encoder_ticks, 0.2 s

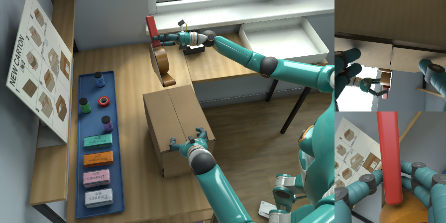R joints 75 38 -3 60 91 -27 91, 832 -244 333, 88 46 12, 36 -49 -79, 16, tips 0 -16 144, 12 17 147, -12 17 146. L joints 119 84 -95 111 -61 28 78, 572 124 252, 42 -67 -62, 81 58 -9, 78, tips 0 48 145, 12 -47 146, -12 -48 147. Torso joints 412. Base. Camera 437 638 1144, 22 -54 -81, -94 -35 -2
2897,2480,2010,2728,3088,1740,3081,16,0,-16,144,12,17,147,-12,17,146,3407,3002,965,3306,1350,2361,2930,78,0,48,145,12,-47,146,-12,-48,147,412,0,0,2048

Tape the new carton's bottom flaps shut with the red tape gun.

2886,2453,2029,2691,3110,1747,3103,1,0,7,133,12,-4,138,-12,-4,137,3406,2999,958,3306,1342,2361,2936,82,0,51,146,12,-48,147,-12,-48,147,411,0,0,2048
